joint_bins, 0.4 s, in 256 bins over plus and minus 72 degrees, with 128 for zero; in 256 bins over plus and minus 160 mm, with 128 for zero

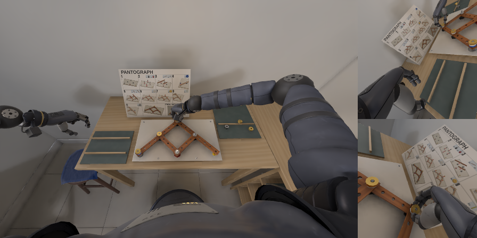R joints 85 33 -115 98 50 -36 53, 553 -67 70, -1 0 -100, 81 59 -1, 17, tips 15 32 124, 23 65 125, 5 63 124, -10 42 56, -22 42 51. L joints 100 80 -118 95 116 -41 -43, 502 412 151, 0 0 -100, -74 68 0, 41, tips 15 -19 124, 24 -75 125, 6 -75 125, -10 -40 65, -21 -39 59. Torso joints 738. Base. Head -9 53. Camera 124 -12 641, 60 -9 -80, -15 -99 0

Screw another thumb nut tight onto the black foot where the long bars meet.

115 114 144 129 110 64 202 7 128 128 128 128 128 128 128 128 128 128 128 128 128 128 128 128 128 128 128 128 128 128 110 128 128 128 128 128 128 128 128 128 128 128 128 128 128 128 127 128 128 128 128 128
